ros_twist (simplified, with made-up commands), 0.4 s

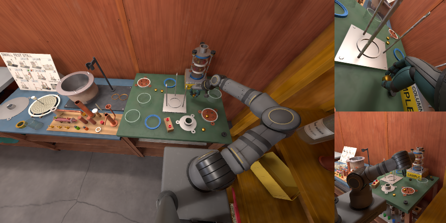R 539 8 71, 1 -1 -100, 61 79 0, 15, tips 13 25 104, 18 51 105, 3 53 105. Base. Camera 9 162 667, 54 3 -84, 6 -100 0

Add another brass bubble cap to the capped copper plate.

twist: {linear: {x: -0.159, y: -0.148, z: -0.029}, angular: {x: 0.01, y: 0.00, z: -0.14}}
gripper: {position: 0.000}
thumb: {thumb_x: 0.000, thumb_y: 0.000, thumb_z: 0.000}
index: {index_x: 0.000, index_y: 0.000, index_z: 0.000}
middle: {middle_x: 0.000, middle_y: 0.000, middle_z: 0.000}
cmd_vel: {linear: {x: 0.000, y: 0.000}, angular: {z: 0.000}}
